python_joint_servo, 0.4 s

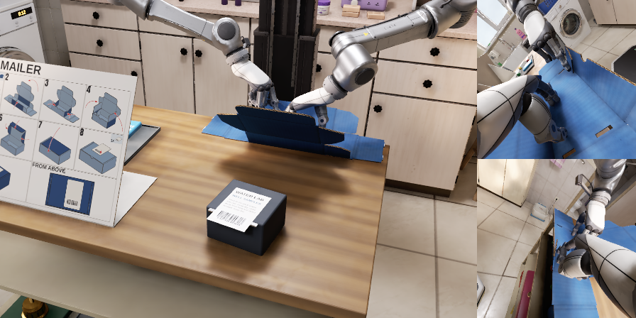R joints 56 36 -101 114 18 -40 52, 438 37 828, 0 0 -100, 38 93 0, 0, tips 28 87 98, 25 114 134, 5 43 69, -10 43 72. L joints 36 54 -62 106 81 -44 -50, 538 185 819, 13 -2 -99, 4 100 -2, 56, tips 13 -15 134, 26 -87 135, 7 -87 135, -11 -43 71. Torso joints 821. Base. Camera 1655 338 1410, -82 -24 -51, -29 96 1
right.servo_j([0.974, 0.631, -1.757, 1.993, 0.306, -0.698, 0.908])
right.gripper.move(0.000)
right.move_thumb(0.028, 0.087, 0.098)
right.move_index(0.025, 0.114, 0.134)
right.move_middle(0.005, 0.043, 0.069)
right.move_ring(-0.010, 0.043, 0.072)
left.servo_j([0.630, 0.941, -1.078, 1.846, 1.411, -0.770, -0.870])
left.gripper.move(0.056)
left.move_thumb(0.013, -0.015, 0.134)
left.move_index(0.026, -0.087, 0.135)
left.move_middle(0.007, -0.087, 0.135)
left.move_ring(-0.011, -0.043, 0.071)
torso.move(0.821)
base.move(0.000, 0.000, 0.000)

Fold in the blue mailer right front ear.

right.servo_j([1.078, 0.627, -1.764, 1.968, 0.409, -0.655, 0.905])
right.move_thumb(0.028, 0.091, 0.094)
right.move_index(0.026, 0.114, 0.134)
right.move_middle(0.006, 0.043, 0.070)
right.move_ring(-0.011, 0.043, 0.072)
left.servo_j([0.628, 0.929, -1.092, 1.838, 1.374, -0.770, -0.850])
left.gripper.move(0.061)
left.move_index(0.026, -0.098, 0.136)
